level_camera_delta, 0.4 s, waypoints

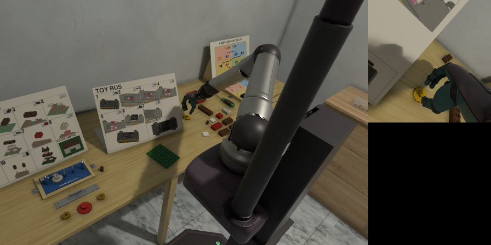R 139 803 1145, 0 100 0, -66 0 75, 25, tips 15 26 125, 23 67 125, 7 67 125, -10 40 66, -22 39 60. Base. Camera 1621, 9 61 79, 99 -14 0

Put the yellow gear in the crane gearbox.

R502537504500500500501t500500500i500500500m500501500r500500500l500500500 B500500500
